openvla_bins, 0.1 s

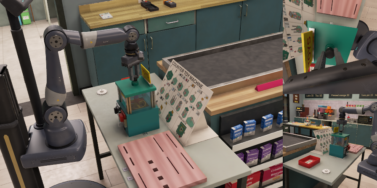R -35 -86 1638, 7 87 50, -69 40 -60, 28. Base. Camera 1805, -7 -87 -50

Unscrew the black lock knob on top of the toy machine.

128 128 128 125 94 108 41 128 128 128
